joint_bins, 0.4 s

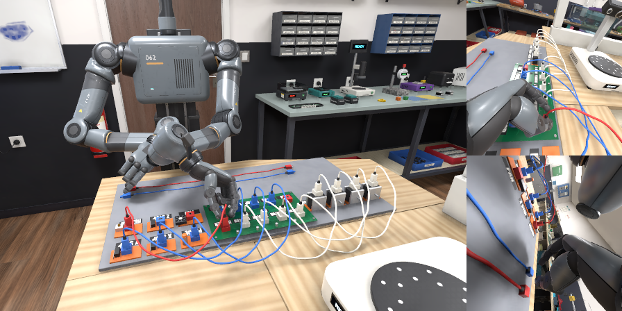R joints 23 29 -67 110 -33 -113 55, 466 -146 48, 14 -69 -71, 96 -9 28, 10, tips 16 28 124, 25 65 125, 6 44 75, -13 40 66. L joints 37 0 -33 69 -25 -101 161, 669 111 62, 71 4 -71, 28 -93 23, 5, tips 16 -31 124, 25 -61 125, 6 -44 75, -13 -40 67. Torso joints 689. Base. Camera 1190 35 444, -90 17 -41, 19 98 -1

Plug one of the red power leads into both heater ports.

128 128 128 128 128 128 128 28 128 128 128 128 128 128 128 128 128 128 128 128 128 128 128 128 128 128 128 0 128 123 128 127 134 128 128 128 128 128 128 128 128 128 128 128
